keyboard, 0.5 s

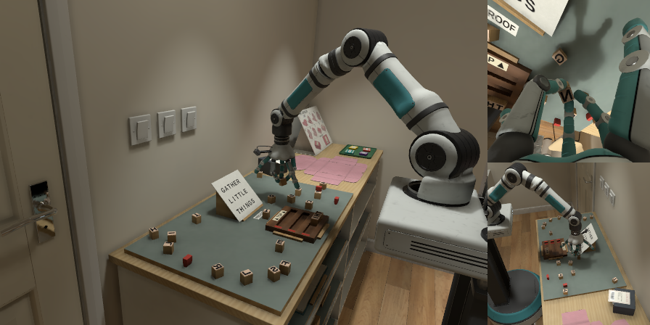R 165 450 1254, 6 100 6, 73 -8 68, 23, tips 0 -19 147, 106 -34 135, 10 14 146, -13 18 147, -109 -35 133. Base. Camera 566, 1 30 96, 100 -3 0

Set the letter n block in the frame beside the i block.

> d48 r5 s104 k12 q47 l1 x4
